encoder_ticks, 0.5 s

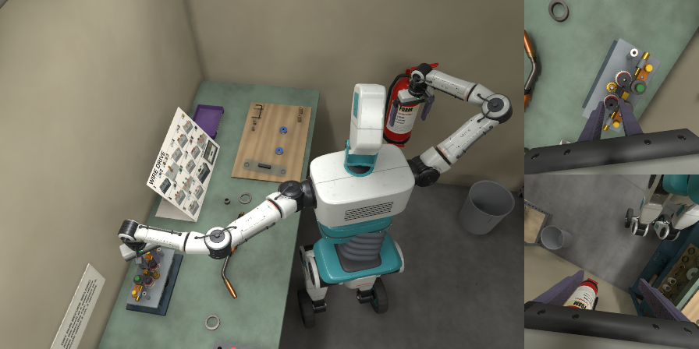R joints -16 128 24 112 -55 81 -148, 381 -336 219, 0 0 -100, 0 100 0, 128. L joints 78 121 -80 54 95 -93 -52, 7 800 122, 0 0 -100, -27 96 0, 33. Torso joints 304. Base. Camera -730 395 1600, 58 -4 -82, -18 -98 -7
1870,3500,2326,3319,1426,2972,368,128,2936,3430,1134,2659,3131,989,1461,33,304,0,0,2048

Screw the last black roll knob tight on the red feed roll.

1870,3500,2326,3319,1426,2972,368,128,2927,3433,1131,2660,3145,994,2184,33,304,0,0,2048
